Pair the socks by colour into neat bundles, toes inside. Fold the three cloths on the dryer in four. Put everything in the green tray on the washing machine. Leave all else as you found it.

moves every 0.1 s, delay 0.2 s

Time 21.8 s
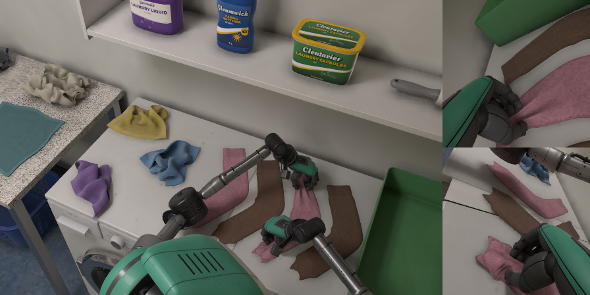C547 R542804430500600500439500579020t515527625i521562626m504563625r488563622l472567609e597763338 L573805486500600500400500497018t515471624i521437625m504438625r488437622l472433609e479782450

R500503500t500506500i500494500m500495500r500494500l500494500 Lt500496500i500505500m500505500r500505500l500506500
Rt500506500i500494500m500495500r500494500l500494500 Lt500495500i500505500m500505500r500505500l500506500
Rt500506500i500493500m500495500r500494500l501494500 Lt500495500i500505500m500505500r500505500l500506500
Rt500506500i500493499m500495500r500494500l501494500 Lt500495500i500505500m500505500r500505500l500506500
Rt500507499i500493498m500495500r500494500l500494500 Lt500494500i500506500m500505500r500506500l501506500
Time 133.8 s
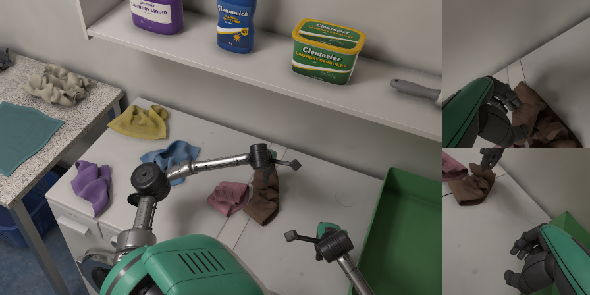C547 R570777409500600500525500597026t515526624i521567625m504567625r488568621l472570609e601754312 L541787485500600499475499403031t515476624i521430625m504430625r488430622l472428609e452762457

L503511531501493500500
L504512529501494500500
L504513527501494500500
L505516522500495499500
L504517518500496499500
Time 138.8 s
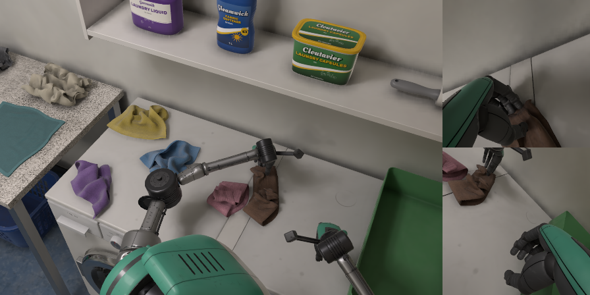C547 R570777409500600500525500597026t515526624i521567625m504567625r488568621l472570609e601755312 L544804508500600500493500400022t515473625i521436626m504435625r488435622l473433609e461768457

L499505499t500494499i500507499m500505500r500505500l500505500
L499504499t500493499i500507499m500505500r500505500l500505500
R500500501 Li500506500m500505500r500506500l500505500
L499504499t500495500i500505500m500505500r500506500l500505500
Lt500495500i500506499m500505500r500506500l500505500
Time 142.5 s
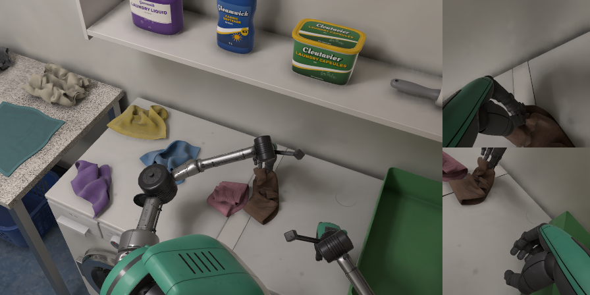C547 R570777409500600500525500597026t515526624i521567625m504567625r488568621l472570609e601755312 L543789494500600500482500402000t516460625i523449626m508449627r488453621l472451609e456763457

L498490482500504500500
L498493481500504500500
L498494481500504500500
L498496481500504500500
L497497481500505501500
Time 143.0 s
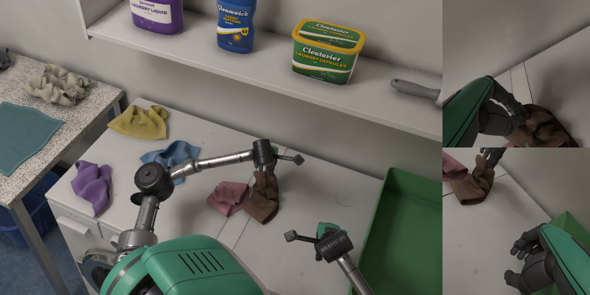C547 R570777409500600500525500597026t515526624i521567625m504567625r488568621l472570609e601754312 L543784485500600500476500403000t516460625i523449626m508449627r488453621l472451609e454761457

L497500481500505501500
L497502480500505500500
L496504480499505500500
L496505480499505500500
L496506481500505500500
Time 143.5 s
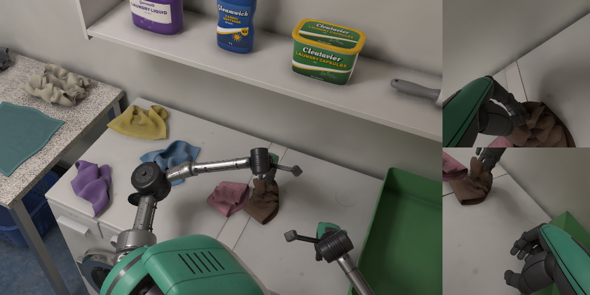C547 R570777409500600500525500597026t515526624i521567625m504567625r488568621l472570609e601754312 L542784475500600501468501405000t516460625i523449626m508449627r488453621l472451609e451762457

L496508481500505500500
L495509482500505500500
L495510483499505500500
L496510485500505500500
L496512486500505500500e493502500
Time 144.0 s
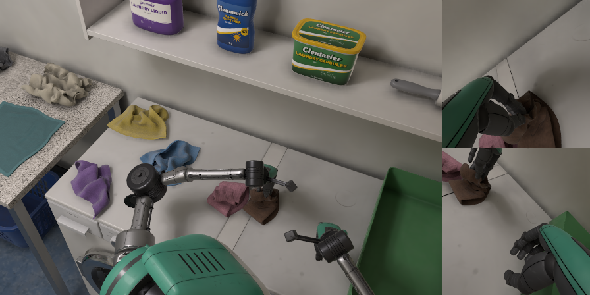C547 R570777409500600500525500597026t515526624i521567625m504567625r488568621l472570609e601754312 L539788466500600501460501408000t516460625i523449626m508449627r488453621l472451609e448765457

L496514487500505500500
L496514488500504500500
L497514490500504500500
L498511493
L498508495499502500500
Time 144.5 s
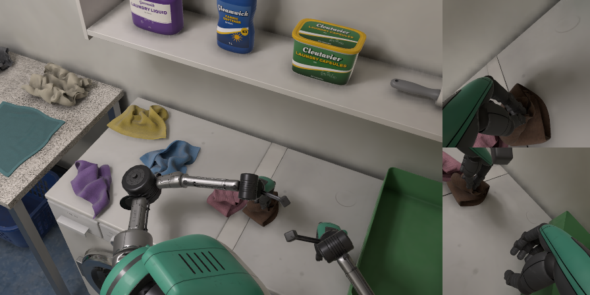C547 R570777409500600500525500597026t515526624i521567625m504567625r488568621l472570609e601754312 L538794460500600501454501411000t516460625i523449626m508449627r488453621l472451609e445766458

hold
hold
hold
hold
hold
L501501499
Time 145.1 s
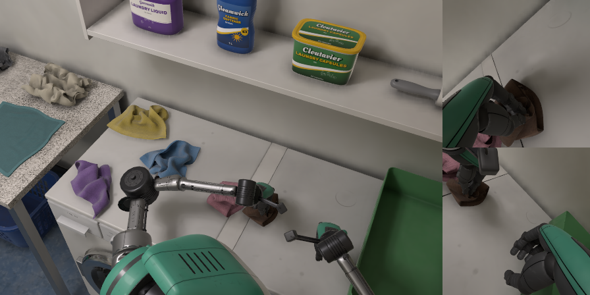C547 R570777409500600500525500597026t515526624i521567625m504567625r488568621l472570609e601754312 L537797457500600500451500413000t516460625i523449626m508449627r488453621l472451609e443768458

L502501498
L502502498500501501500
L502502498
L502502498500501500500
L502501498
L501501499500501500500
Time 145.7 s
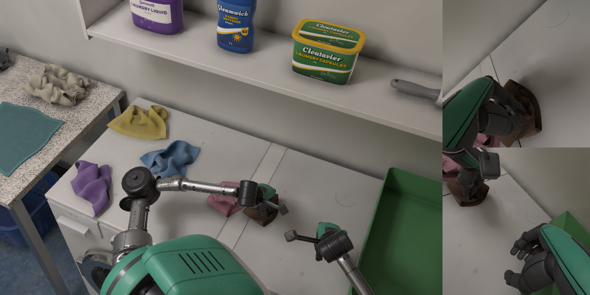C547 R570777409500600500525500597026t515526624i521567625m504567625r488568621l472570609e601754312 L538798457499600500450500413000t516460625i523449626m508449627r488453621l472451609e444768458

hold
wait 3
Lt503468484i496517492m497509494r499496501l499497501
Lt500491495i498498499m497497497r499489501l499488501
Lt499513500i499485500m498486500r499479501l500481500
Lt500518500i498482499m499482500r500484500
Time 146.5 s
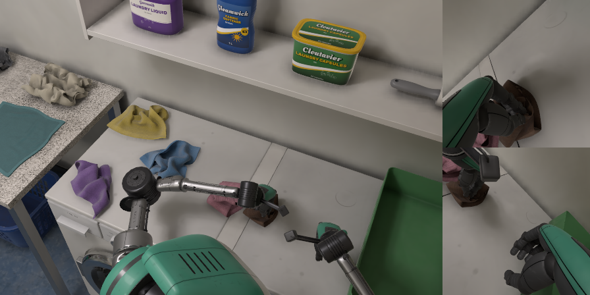C547 R570777409500600500525500597026t515526624i521567625m504567625r488568621l472570609e601754312 L538798456499600500450500414000t516460625i523449626m506448626r487451622l471449610e445768458

Lt500520501i498483499m499483500r501492499l501493499
Lt500509500i499492499m499492499r501494500l501494499
Lt500502500i500499500
Lt500499500
Lm500501500r500499500l500499500
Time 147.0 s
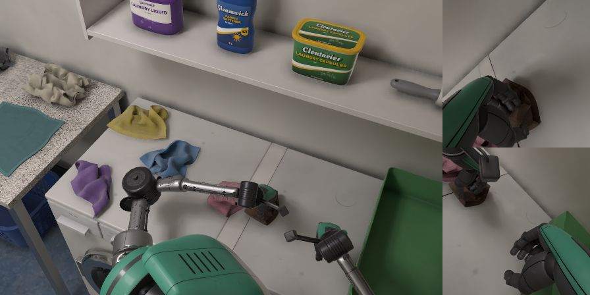C547 R570777409500600500525500597026t515526624i521567625m504567625r488568621l472570609e601754312 L538798456499600500450500414034t515478624i521429625m504429625r488432622l472430609e445768458

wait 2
L499499499
L498497497
L497494494
L496489491
L494485487500500499500
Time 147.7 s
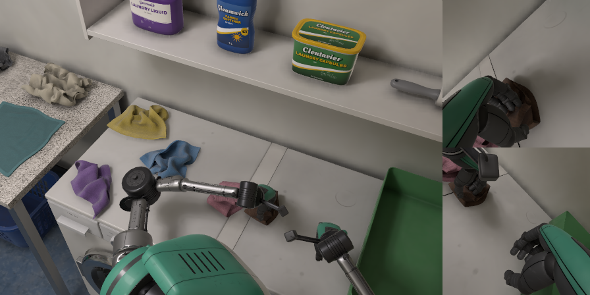C547 R570777409500600500525500597026t515526624i521567625m504567625r488568621l472570609e601754312 L538797455499600500450500414032t515477624i521430625m504430625r488430622l472428609e444768458

L490481484500501499500
L487479483500502500500
L487479488500503500500
L489482495500504500500e491491498
L489484501500504501500
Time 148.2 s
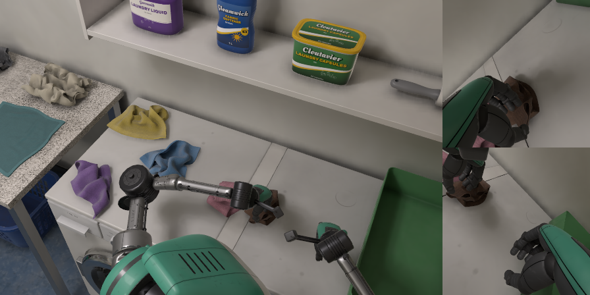C547 R570777409500600500525500597026t515526624i521567625m504567625r488568621l472570609e601754312 L533789449501600500448501414032t515477624i521430625m504430625r488430622l472428609e443766457

L487485505500503501500
L484486508500503500500
L481487510500504500500
L478488511500504500500
L475489512500504500500
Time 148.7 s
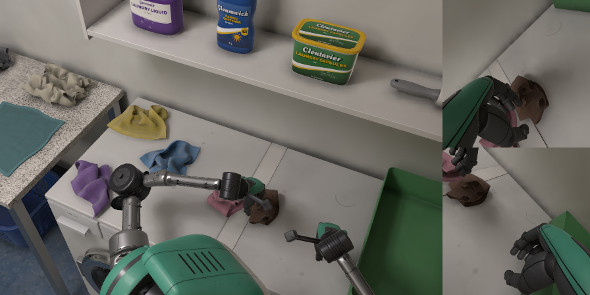C547 R570777409500600500525500597026t515526624i521567625m504567625r488568621l472570609e601754312 L527782451500600500443501418032t515477624i521430625m504430625r488430622l472428609e437763457

L473490514500504500500
L471491515500504500500
L471494515500504500500
L473496514500504500500
L479497511500503500500
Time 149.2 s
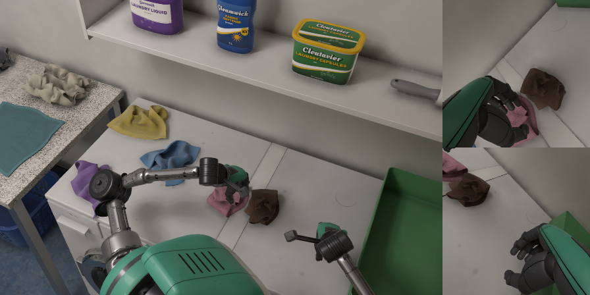C547 R570777409500600500525500597026t515526624i521567625m504567625r488568621l472570609e601754312 L512776458500600500437500423032t515477624i521430625m504430625r488430622l472428609e419764452

L485498508500502500500
L492499504
hold
hold
hold
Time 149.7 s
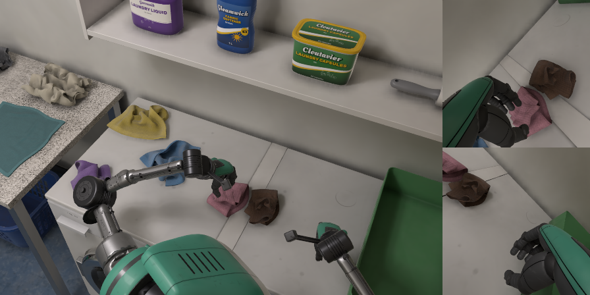C547 R570777409500600500525500597026t515526624i521567625m504567625r488568621l472570609e601754312 L506776462501600500434500425032t515477624i521430625m504430625r488430622l472428609e412765448

B500502501
B499506502
B498513504
L498500501 B496520507
B495528510
B493535512
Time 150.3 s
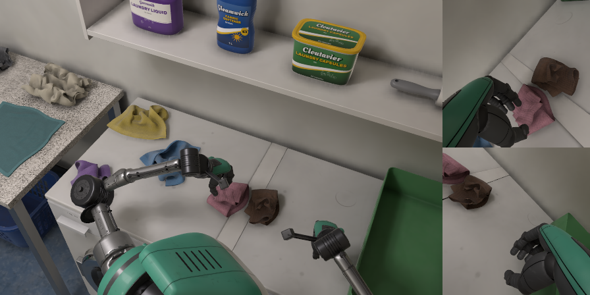C547 R567777411500600500524500597026t515526624i521567625m504567625r488568621l472570609e599754314 L502776463500600500435500424032t515477624i521430625m504430625r488430622l472428609e410765449

B492541514
B491546516
B491550518
B490555519
B489558520
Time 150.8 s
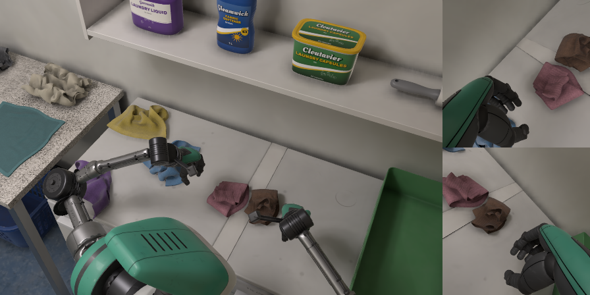C547 R543777428500600500519500598026t515526624i521567625m504567625r488568621l472570609e579754333 L475776477500600500439500421032t515477624i521430625m504430625r488430622l472428609e382765458

B488562521
B487563522
B487565523
B487565523
B488564523
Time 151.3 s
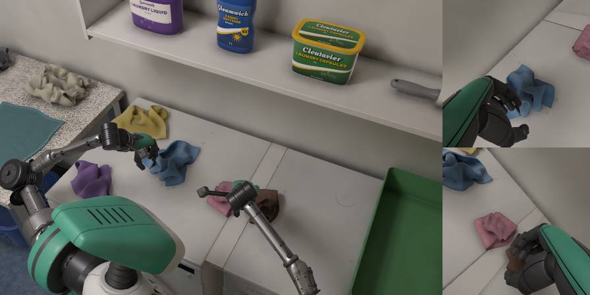C547 R511777447500600500512500599026t515526624i521567625m504567625r488568621l472570609e557754352 L441776491500600500444500417032t515477624i521430625m504430625r488430622l472428609e353765465

B488562522
B488560521
B489558520
B490554519
B491550517
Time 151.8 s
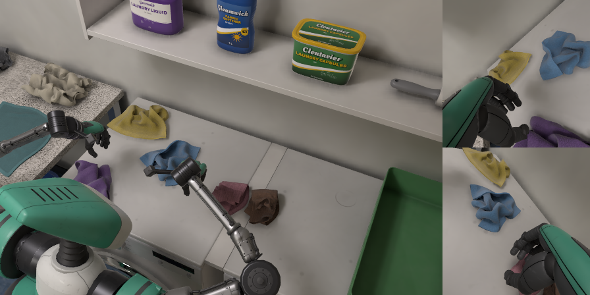C547 R474777466500600500504500600026t515526624i521567625m504567625r488568621l472570609e527754375 L400776504501600500451500413032t515477624i521430625m504430625r488430622l472428609e315765471

B491544515
B493538513
B494532512
B496526509
B496519506
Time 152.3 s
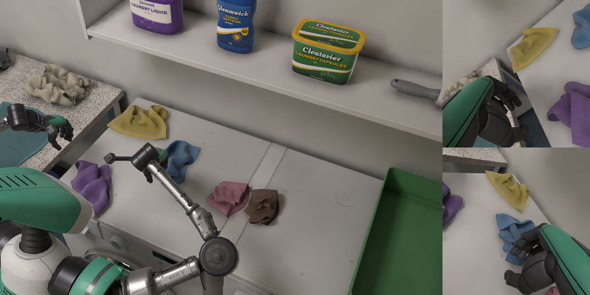C547 R444777478500600500498500600026t515526624i521567625m504567625r488568621l472570609e500753393 L368776512501600500456501410032t515477624i521430625m504430625r488430622l472428609e282765474

B498511504
hold
hold
hold
hold
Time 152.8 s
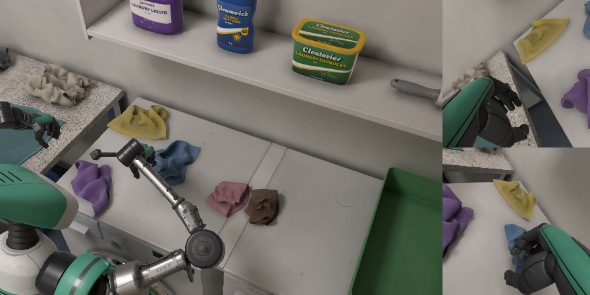C547 R438777481500600500497500600026t515526624i521567625m504567625r488568621l472570609e494754396 L361776513501600500458500409032t515477624i521430625m504430625r488430622l472428609e275765475

hold
hold
hold
hold
R500498499 L500498499
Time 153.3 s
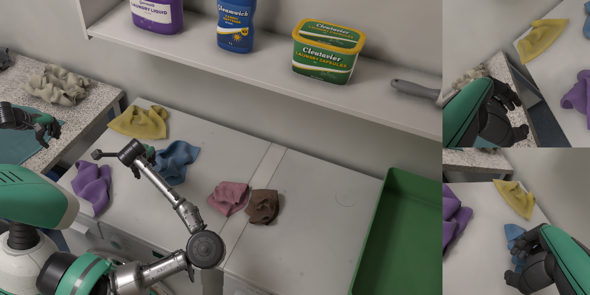C547 R438777481500600500497500600026t515526624i521567625m504567625r488568621l472570609e494754396 L361776513500600500458500409032t515477624i521430625m504430625r488430622l472428609e275765475

R499490498e499507506 L499490498e503499502
R499480498501500499500e497509510 L499480498501500500500e505494502
R499473498e494505510 L499472498e506488501
R499472498e491499508 L499471498e507486501
R500476499e490498508 L499475500500500500500e508488501
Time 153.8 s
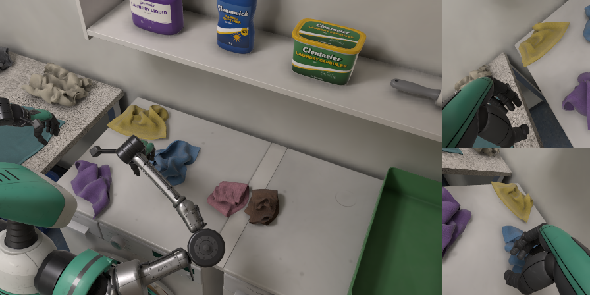C547 R438771480501600501497499600026t515526624i521567625m504567625r488568621l472570609e494756398 L361770513501600501457501410032t515477624i521430625m504430625r488430622l472428609e276765476

R501482502e490500507 L501481502e508491501
R502491503499500501500e490505506 L502490503e508496500
R501498502499500501500e492511506 L501497503499500500500e507503501
Re495510505 L500502501e505505502
R500502500 L500502500
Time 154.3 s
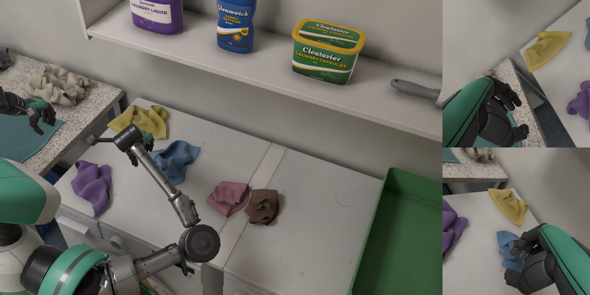C547 R438762480500600500497500600026t515526624i521567625m504567625r488568621l472570609e489756401 L361760513501600501457501410032t515477624i521430625m504430625r488430622l472428609e280759476

hold
R500498500
Rt500498500i500502500m500502500r500502500l500502500
R498500498t500496500i500505500m500505500r500505500l500504500 L501500498500501500500
R495503497t500496500l500504500 L502503497500504501500
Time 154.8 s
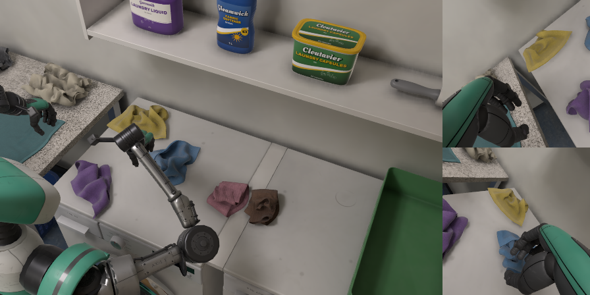C547 R438762481500600500497500600026t515526624i521567625m504567625r488568621l472570609e488758403 L361761513501600500457500410032t515477624i521430625m504430625r488430622l472428609e281761476

R492506495500501500500 L504506495500507501500
R488508493500502500500 L506508493500510500500
R485509491500502500500 L508511491500513500500
R483511490500502500500 L509513490500515500500
R482512490500502500500 L510514489500516500500
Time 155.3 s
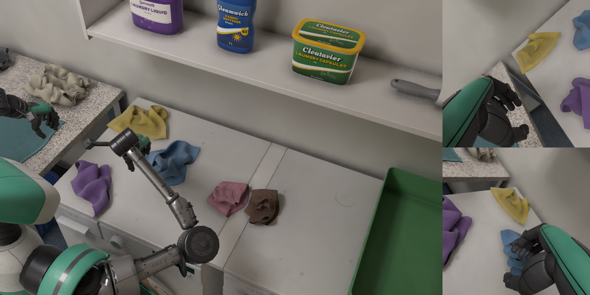C547 R434765478500600500499500600035t515522624i521572625m504572625r488572622l472574609e488759403 L363764511500600500448500415032t515477624i521430625m504430625r488430622l472428609e281761475

R481513489500502500500 L510513489500516500500
R481513489499502500500 L510514489500517500500
R481512489500502500500 L510514489500517500500
R481512489500502500500 L510514489500516499500
R481513489500502500500 L510514488500516499500
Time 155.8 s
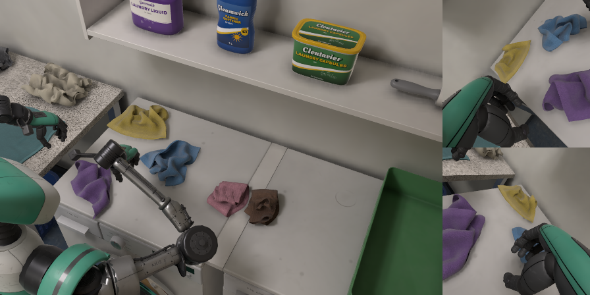C547 R425771473500600500502500600035t515522624i521572625m504572625r488572622l472574609e487762404 L368771506500600500426500433032t515477624i521430625m504430625r488430622l472428609e278764473

R482513489500502500500 L510514489500516500500
R481513489500502500500 L510514489500517500500
R481513489499502500500 L510514489500517500500
R481513490499502500500 L510514489500516500500
R481513490500502500500 L510514489500516500500
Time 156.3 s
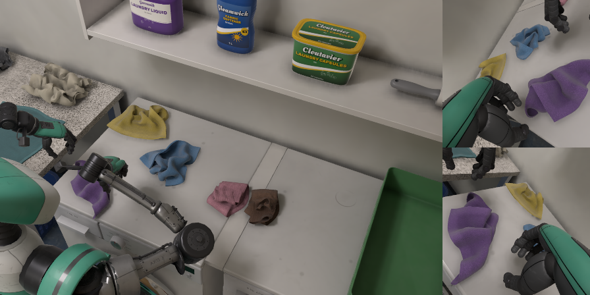C547 R416778467500600500506500600035t515522624i521572625m504572625r488572622l472574609e485764407 L374778500500600500410500457032t515477624i521430625m504430625r488430622l472428609e278767472

R482512489500503499500e493501510 L510514489500516500500
R483511490e494496509 L509513490500515500500
R485510491500502500500e497490507 L508511491500514500500
R487509493e498491505 L506509493500511500500
R491507494500501500500 L505507494500508500500
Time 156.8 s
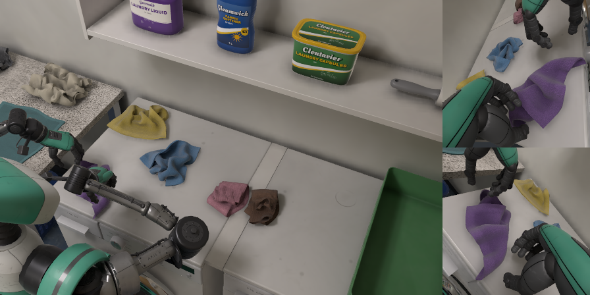C547 R406785462500600500510500599035t515522624i521572625m504572625r488572622l472574609e481764413 L379786494500600500401500486032t515477624i521430625m504430625r488430622l472428609e281772473

R495503497 L503503497
R498501498
hold
hold
R500499500500497500500t500499500i500501500m500501500r500501500l500501500 L500499500500501500500t500499500r500502500l500501500
R500500500500493500500 L500500499500502500500m500499500r500503500l500503500
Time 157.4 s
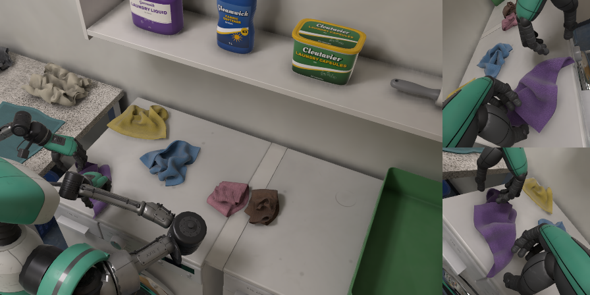C547 R404787460500600500511500599035t515522624i521572625m504572625r488572622l472574609e480763414 L380788493500600500400500493032t515477624i521430625m504430625r488430622l472428609e282773473

R500500499500488500500 L500500499500503500500t500489498i500505499m500502500
R500501499500485500500 L499501499500503500500t500498500i500501500m500501500
R499501499500482501500 L499501500500504500500t500495499i500502500
R499502500500481501500 L499503500500504499500t501483495i500509498m500505499
R499503499500481500500 L500504499500505499500t500501500i500500501m500500501
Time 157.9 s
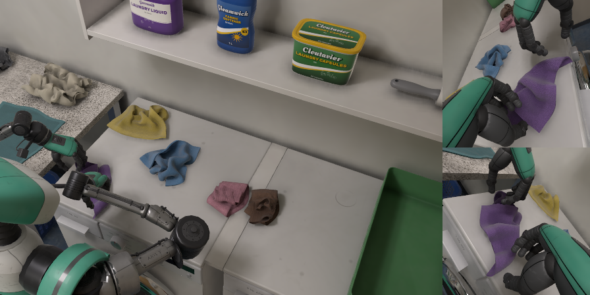C547 R404787460501600500493500600037t515521624i521573625m504573625r488573622l472575609e483765409 L380788493500600500400500497024t515471624i521433625m504431625r488433622l472430609e282773473

R500504499500481500500 L500505499500505500500t501492498i500505499m500503499
R500505499500482500500 L500505499500505500500t499511503i500496501m500500501
R500507500500484501500 L500507500500504500500
R500507500500485500500 L499507500500504499500
R500508499500486500500 L499508500500504499500
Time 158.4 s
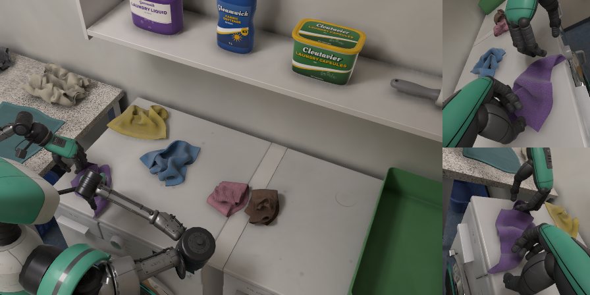C547 R403789460500600500464500593037t515521624i521573625m504573625r488573622l472575609e486767404 L380790493501600500400501505014t516464622i521437624m504434625r488433622l472430609e282774473

R500508499500487500500 L500508500500504499500
R500509499500488501500 L500509499500504500500
R500510500500489500500 L500510499500504500500
R500511500500490500500 L500511500500504499500
R499514500500491500500e502503495 L500512500500504499500
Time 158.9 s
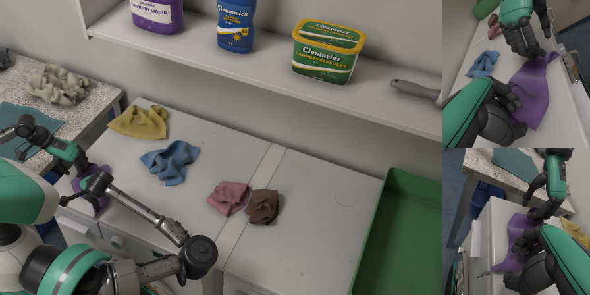C547 R403793460500600500441500581037t515521624i521573625m504573625r488573622l472575609e488770399 L380795492502600500401502512024t515473624i521434625m504433626r488433622l472430609e281776472

R500516500500493500500 L499513500500503499500e496500497
R500514500500496500500 L499511500500502499500
R500511500500497500500 L500508500500501499500
R500506499 L500505500
hold
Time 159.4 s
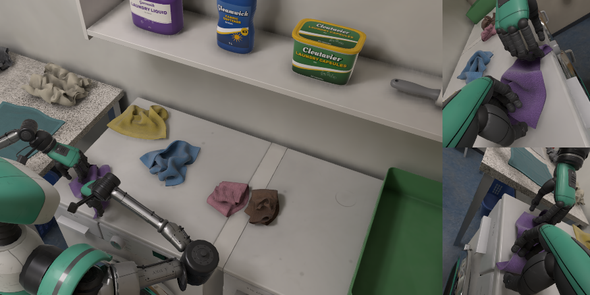C547 R403800460500600500432500573037t515521624i521573625m504573625r488573622l472575609e488773397 L380801493503600500402503518024t515473624i521434625m504433626r488433622l472430609e280777470

hold
hold
R500502500 L500502500
R500506500 L500505500
R500509500 L500506500m500499499
R500509500 L500505500r499499500
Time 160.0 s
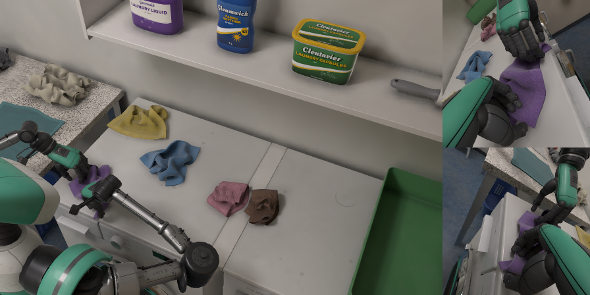C547 R403802460500600500431500572037t515521624i521573625m504573625r488573622l472575609e488773396 L380802493504600500402504518024t515473624i521434625m504434625r488433622l472430609e280777470

R500508500
R500505500 L500502500m500499501
R500503500m500501502 L500502500
Rm500502502r500502501 Lm500498502r500498500
R500502499 Lr500498501
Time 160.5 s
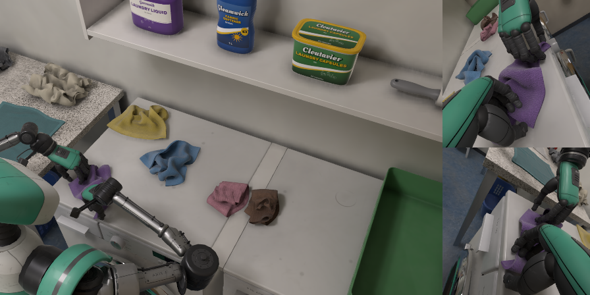C547 R403804460500600501431499572036t515521624i521573625m504572624r488572621l472575609e488774395 L380803492504600500402504518024t515473624i521434625m504434624r487433621l472430609e279777470

Rm500503502
Lr500498501
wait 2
R500503500m501503502
hold
Rr499502500 Lm500497502
hold
Rt500502500i500497500m500499501r500497500l500498500 Lt500497500i500502500m500501501r500501501l500503500
Rt500504500i500495500m500496500r500495500l500495500 Lt500495500i500504500m500505500r500504500l500505500
Rt500504500i500495500m500495500r500495500 L500502500i500504500m500505500r500505500l500505500
R500502499t500504500i500495500m500495500r500495500l500495500 Lt500496500i500505500m500505500r500505500l500505500
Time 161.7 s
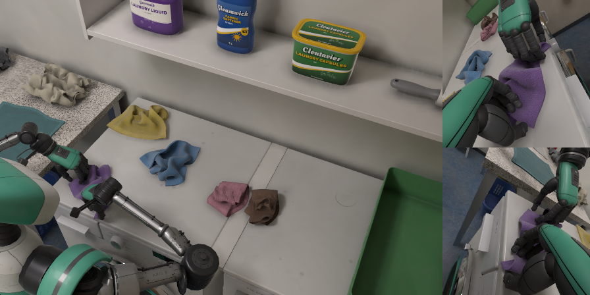C547 R403804460500600501431499572034t515522624i521571625m504572625r487573622l472574609e488774396 L380803492504600500402504518022t515472624i521435625m504434625r487434622l472432609e279777470

Rt500503500i500495500m500496500r500495500l500495500 Lt500496500i500505500m500505500r500505500l500505500
Rt500503500i500495500m500496501r500495500l500495500 Lt500496500i500505500m500505500r500505500l500505500
R500503500t500503500i500495500m500497501r500495500l500494500 Lt500496500i500505500m500505500r500505500l500505500
Rt500504500i500495500m500497501r500495500l501494500 Lt500496500i500505500m500505500r500505500l500505500
Rt500504500i500495500m500496501r500494500l501494500 Lt500495500i500505500m500505500r500505500l501505500
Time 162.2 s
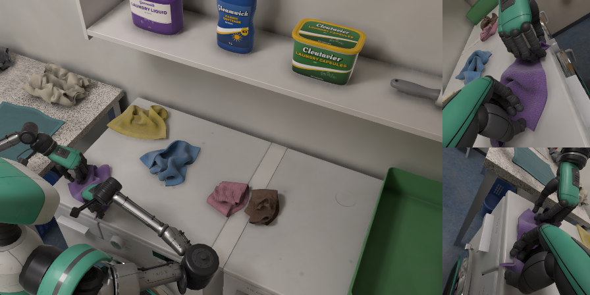C547 R403804460500600501431499572022t515527624i521564625m504565625r487566622l472566609e488774396 L380803492504600500402504518009t515466624i521442625m504441625r487441621l472440609e279777470

Rt500504500i500495500m500496501r500494500l500494500 L500503500t500495500i500505500m500505500r500505500l501505500
Rt500504500i500495500m500496501r500494500l500494500 Lt500495500i500505499m500505500r500505500l500505500
Rt500504500i500495500m500496501r500494500l500494500 Lt500494500i500506499m500505500r500505500l500505500
R501502499t500505500i500494500m500496501r500494500l500494500 L499502501t500493500m500505500r500505500
Rt500505500i500494499m500496500r500494499l500494500 Li500503499m500502500
